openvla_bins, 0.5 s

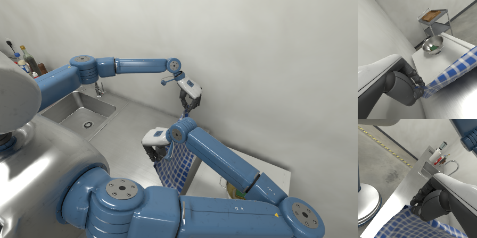R -112 180 946, -4 69 72, -89 -35 28, 0, tips 20 51 177, 34 68 177, 6 67 177, -14 61 79, -31 59 72. L 64 -62 1192, -2 70 71, -89 -33 30, 0, tips 23 -49 174, 34 -67 177, 5 -62 174, -15 -61 80, -31 -59 72. Camera 1149, 3 -69 -72

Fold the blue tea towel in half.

74 126 164 123 136 121 0 128 128 128 128 128 128 128 128 128 128 128 128 128 128 128 74 127 164 122 135 121 0 128 128 128 128 128 128 128 128 128 128 128 128 128 128 128
